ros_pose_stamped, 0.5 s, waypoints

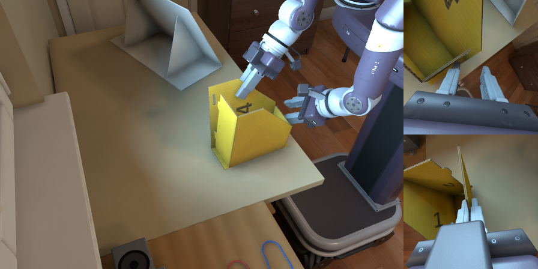R 497 -41 157, 63 11 -77, 5 -99 -11, 6. L 362 -7 74, 30 -67 -67, -67 -65 35, 40. Base. Camera 836 564 729, -25 -64 -73, -93 36 0
right_pose: {position: {x: 0.4971, y: -0.0410, z: 0.1568}, orientation: {x: -0.941, y: -0.006, z: -0.333, w: 0.059}}
right_gripper: {position: 0.0065}
left_pose: {position: {x: 0.3623, y: -0.0072, z: 0.0735}, orientation: {x: 0.867, y: -0.292, z: 0.275, w: 0.296}}
left_gripper: {position: 0.0404}
base: {forward: 0.0000, left: 0.0000, turn_left: 0.000}

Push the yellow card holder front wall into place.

right_pose: {position: {x: 0.4961, y: -0.0302, z: 0.1557}, orientation: {x: -0.942, y: -0.020, z: -0.335, w: 0.020}}
right_gripper: {position: 0.0004}
left_pose: {position: {x: 0.3625, y: -0.0075, z: 0.0735}, orientation: {x: 0.867, y: -0.293, z: 0.275, w: 0.296}}
